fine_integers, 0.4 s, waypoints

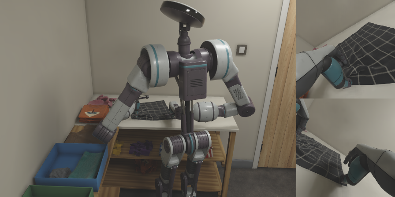R 432 -110 838, 58 -13 -81, 79 -17 59, 42, tips 21 27 153, 30 89 154, 6 89 154. L 524 159 828, -1 0 -100, -99 15 0, 60, tips 21 -17 153, 30 -98 155, 6 -98 154. Base. Camera -1352 651 1815, 87 -28 -41, -30 -95 0
43154,-11002,83783,20244,16252,5319,4218,2133,2665,15311,2983,8949,15444,559,8898,15436,52421,15942,82834,20487,-23733,-16,6029,2136,-1742,15304,2993,-9785,15469,560,-9836,15435,0,0,0

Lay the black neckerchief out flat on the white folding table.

43094,-11075,83446,20218,16255,5280,5077,2030,1865,15411,2979,8951,15442,562,8898,15432,52439,15918,82334,20489,-23744,-9,6058,2101,-1694,15285,2989,-9754,15469,564,-9794,15430,-8,7,2
